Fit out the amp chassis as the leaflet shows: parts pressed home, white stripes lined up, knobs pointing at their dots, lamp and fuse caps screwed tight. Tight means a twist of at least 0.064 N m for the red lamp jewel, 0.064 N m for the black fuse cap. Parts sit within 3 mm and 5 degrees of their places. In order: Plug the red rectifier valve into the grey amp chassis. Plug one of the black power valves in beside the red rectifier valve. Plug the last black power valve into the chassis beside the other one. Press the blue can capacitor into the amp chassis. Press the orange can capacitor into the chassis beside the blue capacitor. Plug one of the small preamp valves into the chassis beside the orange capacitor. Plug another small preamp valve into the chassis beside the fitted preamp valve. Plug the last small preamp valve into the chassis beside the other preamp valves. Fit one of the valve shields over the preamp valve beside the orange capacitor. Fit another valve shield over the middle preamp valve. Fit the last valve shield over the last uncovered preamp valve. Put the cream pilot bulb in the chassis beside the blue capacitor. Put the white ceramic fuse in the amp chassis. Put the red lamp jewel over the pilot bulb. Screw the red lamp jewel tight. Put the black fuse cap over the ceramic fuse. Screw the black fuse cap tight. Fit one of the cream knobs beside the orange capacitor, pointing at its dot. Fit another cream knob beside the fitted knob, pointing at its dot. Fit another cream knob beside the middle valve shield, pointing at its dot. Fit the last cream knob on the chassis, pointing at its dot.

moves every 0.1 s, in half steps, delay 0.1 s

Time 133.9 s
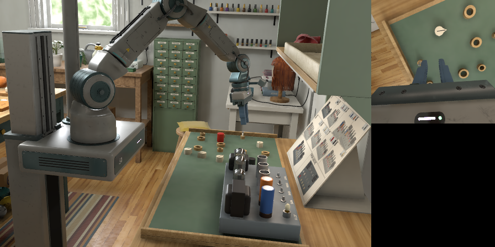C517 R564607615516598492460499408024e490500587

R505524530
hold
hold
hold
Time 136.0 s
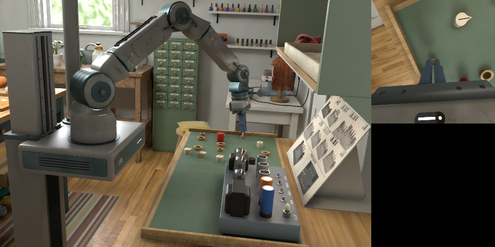C517 R565612620516598493460500408005e492504589

R499406436
R500424406
R499448388500500500500
R499472378
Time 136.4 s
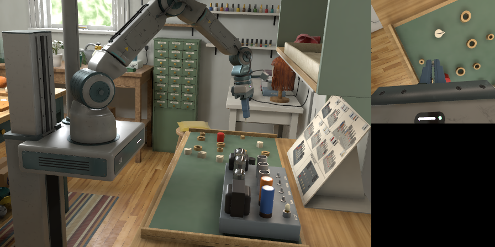C517 R565597602516598493460500408005e487492577

R499486374
R499496370
R499500370
R499500372
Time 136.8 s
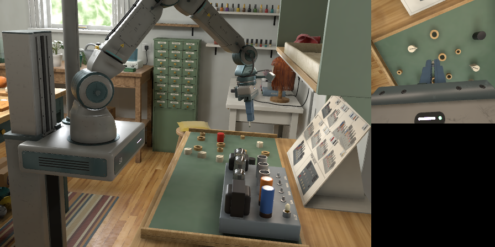C517 R565595576516598493460500408005e485485564

R499500372
R499500372
R499500372
R499500372
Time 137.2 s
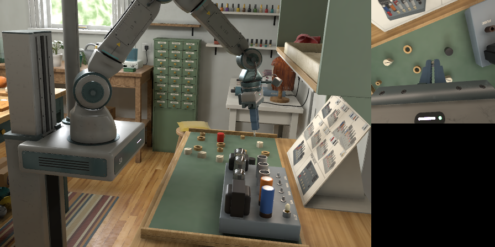C517 R564595550516599493460500408005e485483552

R499502370
R499506370
R499510376
R500520402498500500500
